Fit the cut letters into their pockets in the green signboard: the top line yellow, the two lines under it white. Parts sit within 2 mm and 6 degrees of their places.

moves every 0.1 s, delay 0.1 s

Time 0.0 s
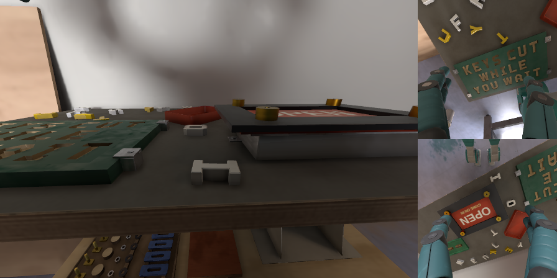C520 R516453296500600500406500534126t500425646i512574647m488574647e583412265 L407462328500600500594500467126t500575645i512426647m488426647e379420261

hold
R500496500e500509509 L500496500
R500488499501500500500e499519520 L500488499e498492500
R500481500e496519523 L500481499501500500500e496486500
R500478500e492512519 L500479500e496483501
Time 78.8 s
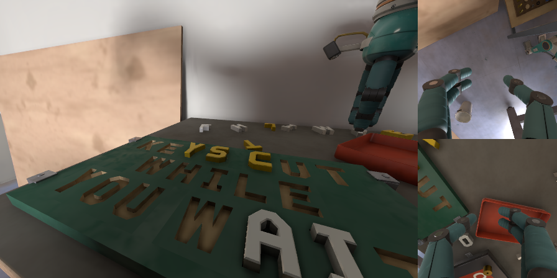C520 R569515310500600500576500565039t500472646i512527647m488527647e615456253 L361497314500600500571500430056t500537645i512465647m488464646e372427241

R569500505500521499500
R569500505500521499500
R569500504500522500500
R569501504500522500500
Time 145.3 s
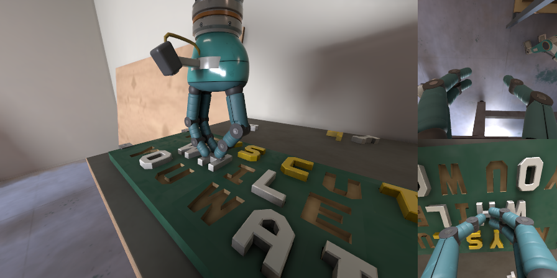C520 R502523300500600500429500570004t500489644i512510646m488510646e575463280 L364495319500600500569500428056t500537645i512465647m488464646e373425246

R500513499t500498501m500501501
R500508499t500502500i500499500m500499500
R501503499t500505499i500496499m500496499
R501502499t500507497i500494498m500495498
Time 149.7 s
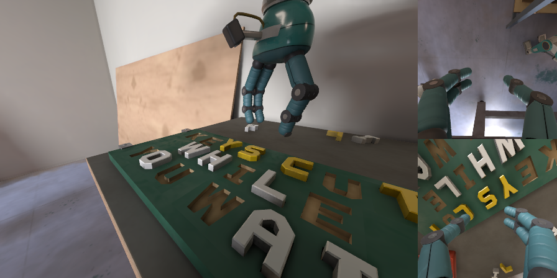C520 R525513307500600501475499597060t500460646i512538647m488538647e592457273 L364495319500600500569500428056t500537645i512465647m488464646e373425246

R562501521500543500500
R561500521500542500500
R561500521499542499500e521496481
R562500520499542499500
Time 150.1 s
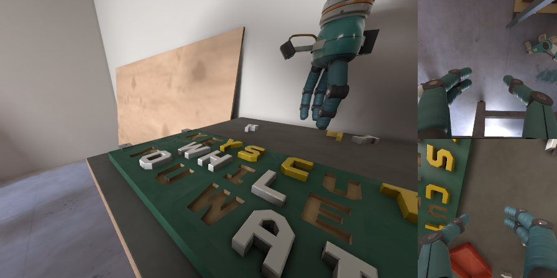C520 R555513317499600500546500589061t500460646i512538647m488538647e606458263 L364495319500600500569500428056t500537645i512465647m488464646e373425246

R562500521500542499500
R562504520500543499500
R560506520500542500500
R554510518500537500500
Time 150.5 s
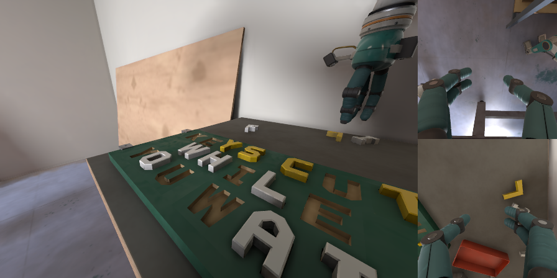C520 R582514325500600499590500543061t500460646i512538647m488538647e612458257 L364495319500600500569500428056t500537645i512465647m488464646e373425246

R546513516501531499500
R530513511501521499500
R515511505500511499500
R505506502
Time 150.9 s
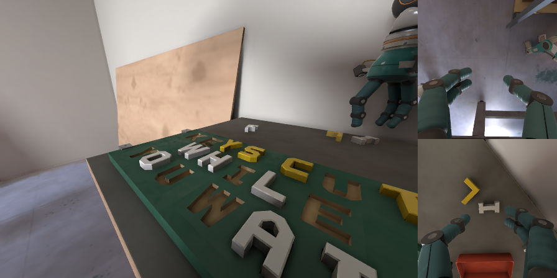C520 R599519331499600500600501505061t500460646i512538647m488538647e612461256 L364495319500600500569500428056t500537645i512465647m488464646e373425246

Re500497500
hold
hold
hold
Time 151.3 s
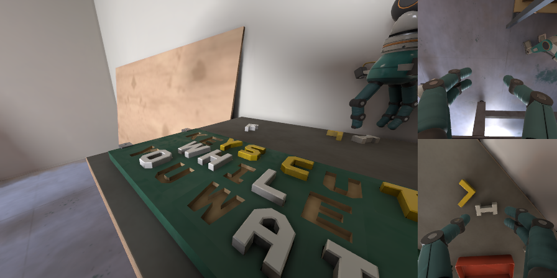C520 R600519331500600500600500503061t500460646i512538647m488538647e612460257 L364495319500600500569500428056t500537645i512465647m488464646e373425246

L500500500
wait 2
R499503501500499500500
R498507501500497500500
R499511501
R499514501
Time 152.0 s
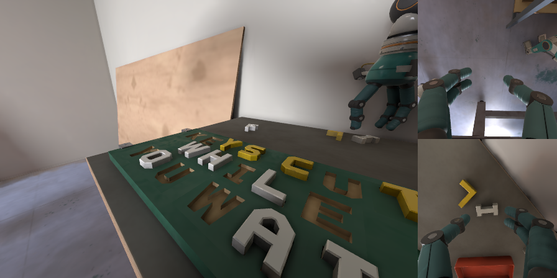C520 R600521331500600500600500505061t500460646i512538647m488538647e612461257 L364495319500600500569500428056t500537645i512465647m488464646e373425246

R500515501500499501500
R500513500
R500509500
R499504500
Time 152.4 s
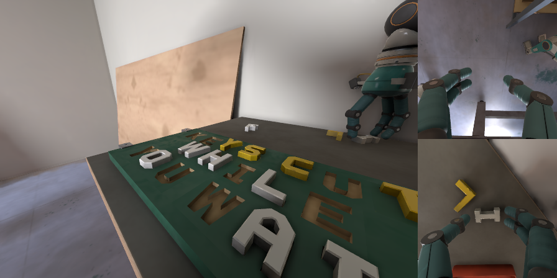C520 R600527332500600500600500507061t500460646i512538647m488538647e612464257 L364495319500600500569500428056t500537645i512465647m488464646e373425246

R500501500
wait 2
R500500500
Rt500504500i500496500m500496500
Rt500505500i500495500m500495500
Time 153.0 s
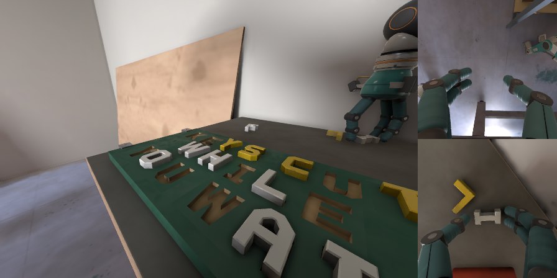C520 R600528332500600500600500507061t500460646i512538647m488538647e612464257 L364495319500600500569500428056t500537645i512465647m488464646e373425246

Rt500505500i500495500m500495500
Rt500505500i500495500m500495500
Rt500505500i500495500m500495500
Rt500505500i500495500m500495500
Rt500506500i500495500m500495500
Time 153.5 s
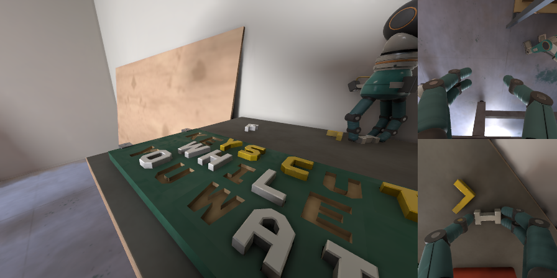C520 R600528332500600500600500507048t500467646i512532647m488532647e612464257 L364495319500600500569500428056t500537645i512465647m488464646e373425246

Rt500501500i500499500m500499500
Rt500506498i500496499m500496499
Rt500511497i500492498m500492498
Rt500515496i500489497m500489497
Rt500513496
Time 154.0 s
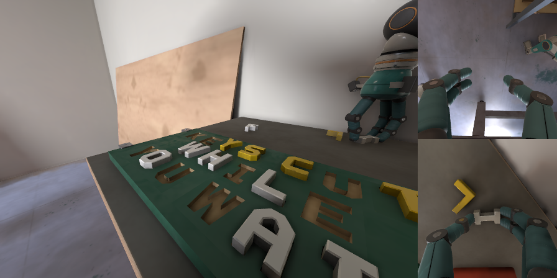C520 R600528332500600500600500507043t500470645i512530647m488530647e612464257 L364495319500600500569500428056t500537645i512465647m488464646e373425246

Rt500514497i500489498m500489498
hold
hold
R499487500
R497474499
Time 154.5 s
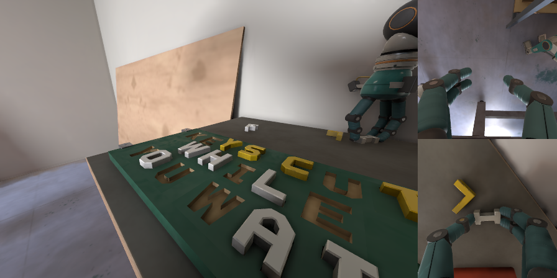C520 R600527331500600500600500507042t500470646i512529647m488529647e612464257 L364495319500600500569500428056t500537645i512465647m488464646e373425246

R487468494501497499500
R475471488500494499500
R459478481500490500500e503483494
R445486475500487501500e501487497
